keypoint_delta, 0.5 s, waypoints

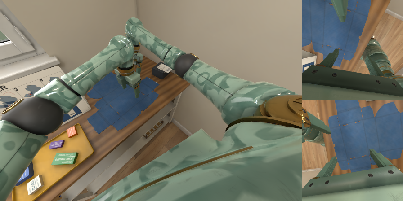R -119 372 479, -20 95 -22, -74 -1 67, 101. L -103 378 344, -3 100 1, 77 3 -63, 82. Base. Camera 1384, 0 80 60, 100 0 0

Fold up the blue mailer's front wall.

R500621499500500501500500501 L500622500499499500499499500 B500500500
